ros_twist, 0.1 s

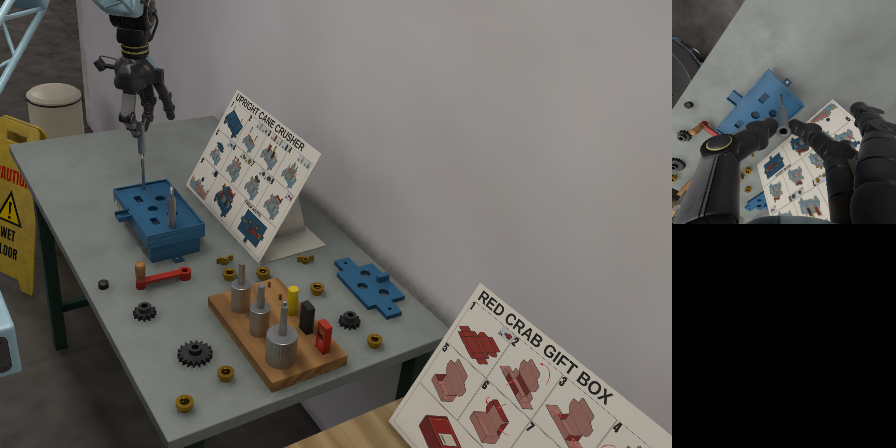R 608 650 248, 3 3 -100, 75 66 4, 11, tips 0 -20 175, 30 95 176, 0 15 177, -30 94 177. Base. Camera 86 -879 973, 51 69 -52, 83 -54 10

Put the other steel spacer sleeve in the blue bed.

twist: {linear: {x: 0.000, y: 0.002, z: -0.064}, angular: {x: 0.00, y: 0.00, z: 0.00}}
gripper: {position: 0.000}
thumb: {thumb_x: 0.000, thumb_y: 0.000, thumb_z: 0.000}
index: {index_x: 0.000, index_y: 0.000, index_z: 0.000}
middle: {middle_x: 0.000, middle_y: 0.000, middle_z: 0.000}
ring: {ring_x: 0.000, ring_y: 0.000, ring_z: 0.000}
cmd_vel: {linear: {x: 0.000, y: 0.000}, angular: {z: 0.00}}
